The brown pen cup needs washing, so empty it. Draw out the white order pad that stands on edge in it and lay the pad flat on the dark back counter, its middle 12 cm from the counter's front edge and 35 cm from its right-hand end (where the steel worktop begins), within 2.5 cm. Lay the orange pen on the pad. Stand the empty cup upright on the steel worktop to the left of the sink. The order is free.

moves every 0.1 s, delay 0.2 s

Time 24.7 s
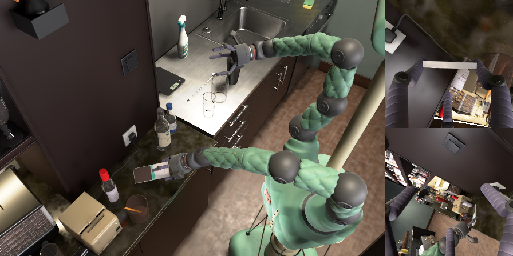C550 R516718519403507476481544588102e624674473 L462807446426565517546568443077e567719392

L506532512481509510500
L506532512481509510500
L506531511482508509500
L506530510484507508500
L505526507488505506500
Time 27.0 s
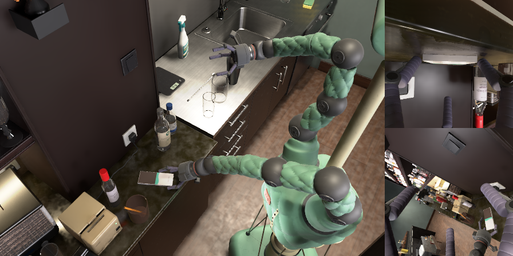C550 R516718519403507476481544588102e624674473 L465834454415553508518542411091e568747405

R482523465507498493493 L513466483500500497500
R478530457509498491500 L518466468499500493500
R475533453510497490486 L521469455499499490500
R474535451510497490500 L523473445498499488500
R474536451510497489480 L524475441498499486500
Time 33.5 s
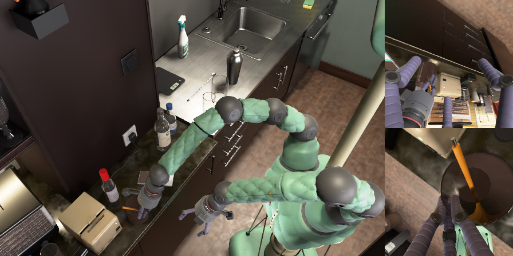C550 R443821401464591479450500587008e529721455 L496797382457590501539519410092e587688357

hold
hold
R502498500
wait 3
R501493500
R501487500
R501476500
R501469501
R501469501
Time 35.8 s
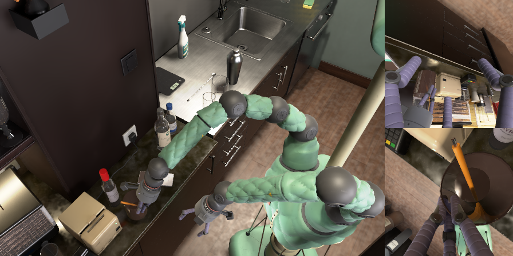C550 R443809401464591479451500587008e532715456 L496797382457590501539519410092e587688357

R531482551501513497500
R534481556501514496500
R535480558501515496500
R535480558501516497500
R535480558501516497500
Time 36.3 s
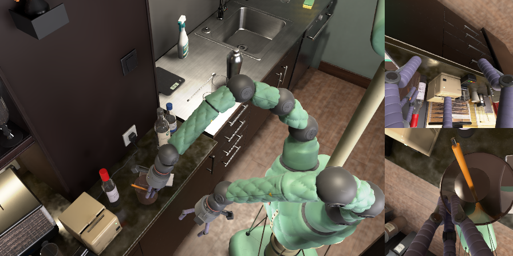C550 R453804418463592485465502594008e540704467 L496797382457590501539519410092e588688357

R535481558501516497500
R535480558501516497500
R535480558502516498500
R535480558502516498500
R535480558502516498500
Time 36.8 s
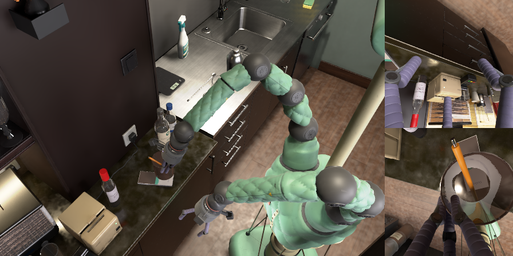C550 R467796442465593493488502599008e555692482 L496797383457590501539519410092e587688357

R534480558501516499500
R533480559502516499500
R530481559502516499500
R526481560502516499500
R520482561502517500500
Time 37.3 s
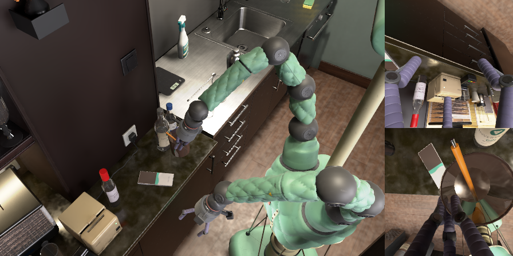C550 R482788467466594503511501599008e572685493 L496797383457590501539519410092e587688357

R515482562502517500500
R510483563502518500500
R506484563502518501500
R501484564502518501500
R497485565502518502500
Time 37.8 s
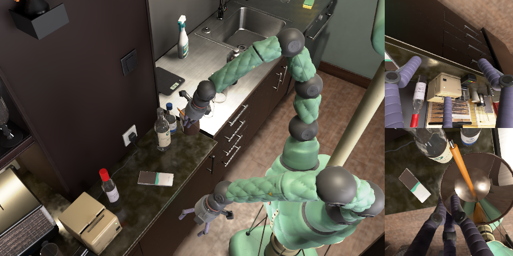C550 R489782490468594511532500595008e585681500 L496797383457590501539519410092e587688357

R493488565502518502500
R491493562503517502500
R490499558503516502500
R491506554503514502500
R492515548502512502500
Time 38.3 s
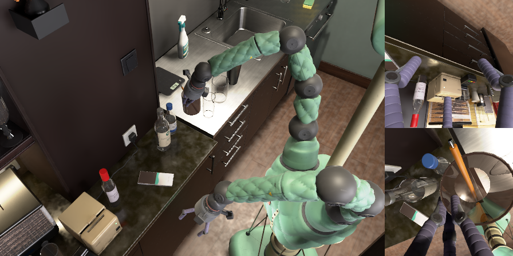C550 R488777521470593522558499581008e585682504 L496797383457590501539519410092e587688357

R493523544502511502500
R494532538502509502500
R495539533502508502500
R496548527501506502500
R497553523501504502500
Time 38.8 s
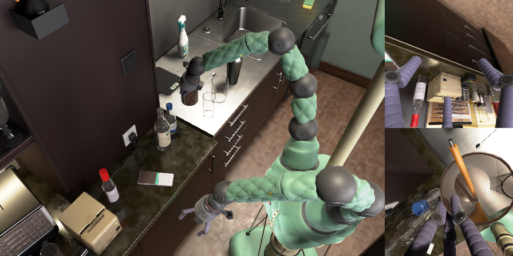C550 R484785542473592529572499569008e577687508 L496797383457590501539519410092e587688357

R498557518501503501500
R498554515
R499546509501502500500
R500535505
R500523501
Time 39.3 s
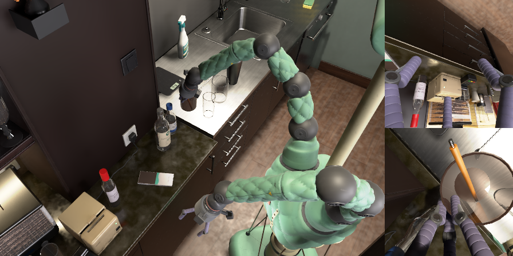C550 R483807552473591532576500564008e566698515 L496797383457590501539519410092e587688357

R501514500
hold
hold
hold
R502501499500500500524
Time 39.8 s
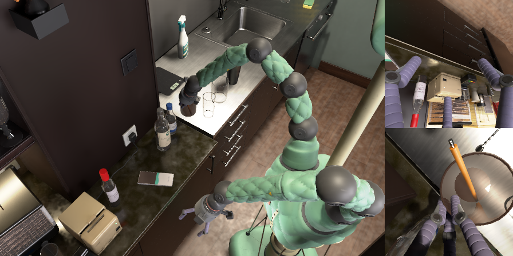C550 R482818554473591533577500564008e562704517 L496797383457590501539519410092e587688357

hold
hold
hold
hold
R501498499
hold
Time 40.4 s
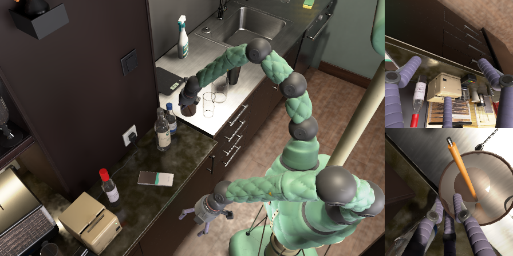C550 R482819554474591533577499564025e561704517 L496797383457590501539519410092e587688357

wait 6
R501498498
hold
hold
hold
R503493498
